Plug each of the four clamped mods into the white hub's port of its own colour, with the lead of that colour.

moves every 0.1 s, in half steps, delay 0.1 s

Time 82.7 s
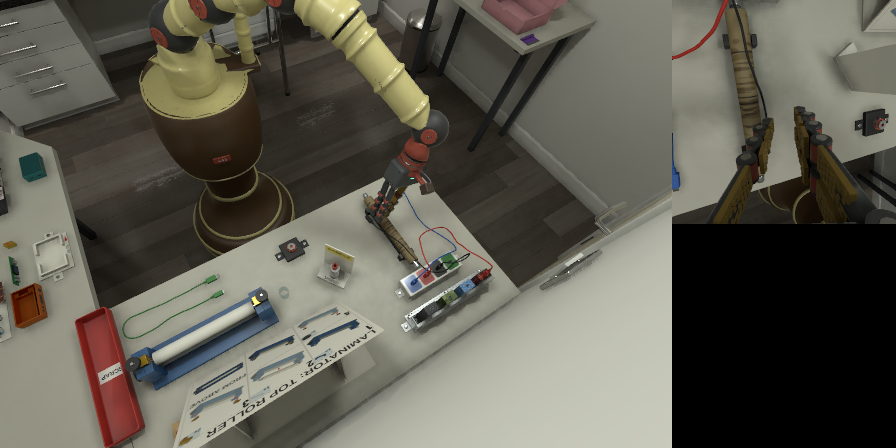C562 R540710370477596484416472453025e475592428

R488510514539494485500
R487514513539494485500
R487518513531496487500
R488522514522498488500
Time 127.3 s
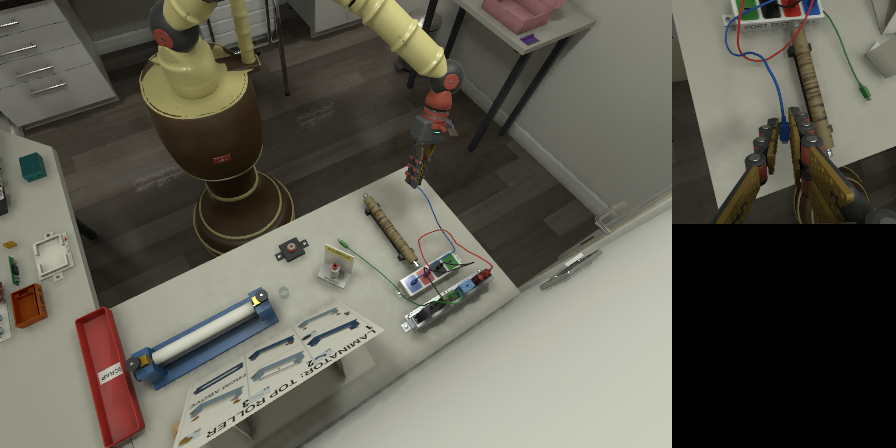C562 R565700389491586450408474471012e481591451

R500466435458498491500
R503466432459496489500
R508470428460494488500
R515472424461492483500
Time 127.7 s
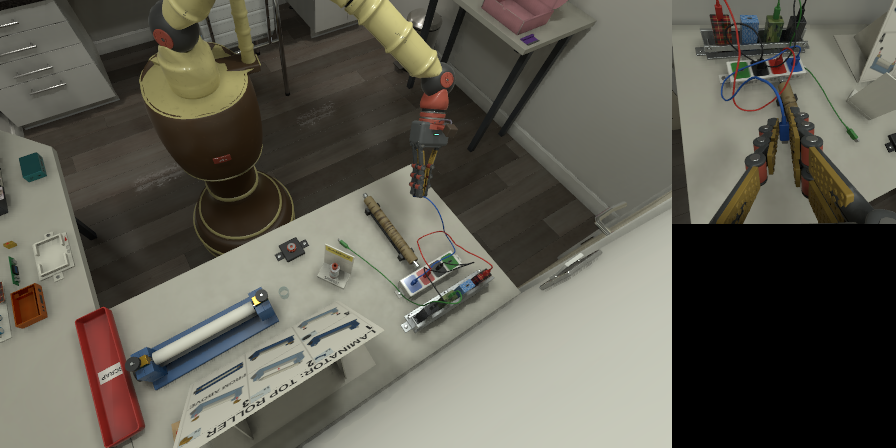C562 R566695375498570429407473476012e480591451

R522478421462490482500
R528484420466486479500
R534488417468484479500
R538492415471482475500
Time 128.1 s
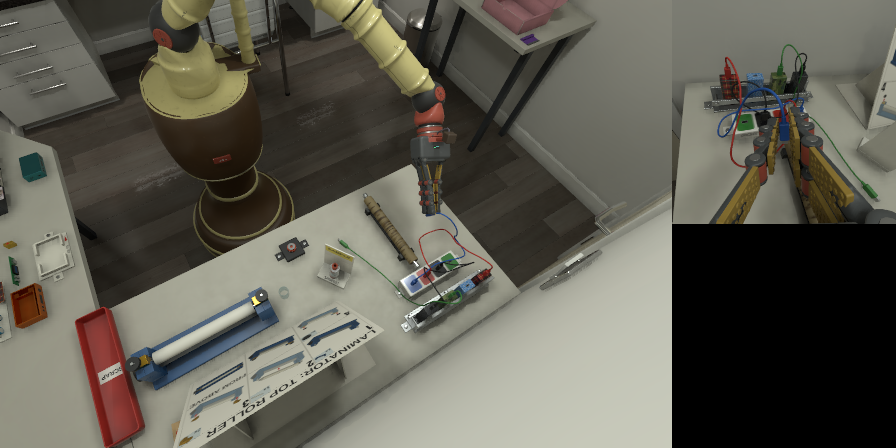C562 R572692359513551415406480474012e480597447

R542496413472478474500
R546498410475476473500
R547502409477474473500
R548506404480472472500
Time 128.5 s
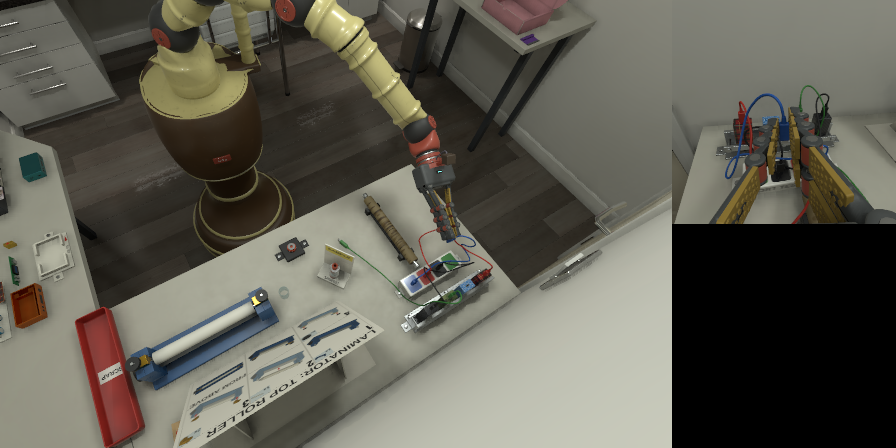C562 R582692340533532411408491462012e480609438

R545516408483472474500
R538528422491478482500
R527538441495488489500
R514538468496494495500
